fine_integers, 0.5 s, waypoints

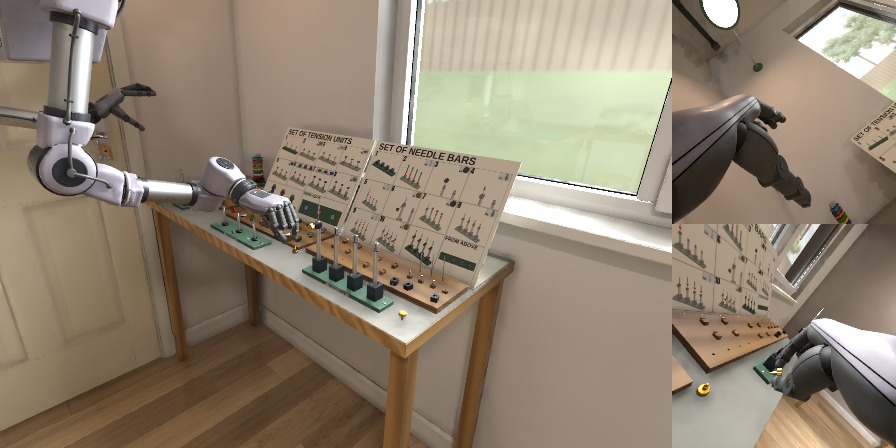R 315 -397 77, 13 -38 -91, 30 -86 41, 3, tips 16 34 124, 22 59 125, 5 44 68, -12 41 61, -27 39 55. L 289 257 330, 92 -15 -37, -34 20 -92, 96, tips 15 12 123, 26 -105 124, 5 -106 125, -16 -106 122, -40 -102 103. Base. Camera -230 -1058 434, 69 64 -35, 68 -73 1
31462,-39663,7684,26879,4581,914,255,1553,3397,12410,2154,5934,12508,500,4370,6847,-1150,4108,6094,-2732,3851,5514,28876,25682,33013,-12425,16917,-10111,9600,1502,1200,12308,2592,-10546,12442,500,-10623,12529,-1612,-10635,12168,-3973,-10205,10317,0,0,0

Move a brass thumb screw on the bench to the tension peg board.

32435,-40005,6820,21945,10808,-4400,0,1660,3810,12302,2155,5544,12397,500,4370,6886,-1136,4064,6117,-2708,3858,5507,28877,25689,33012,-12440,16933,-10104,9600,1500,1194,12310,2592,-10540,12445,500,-10616,12531,-1612,-10633,12168,-3972,-10201,10319,2,-2,0
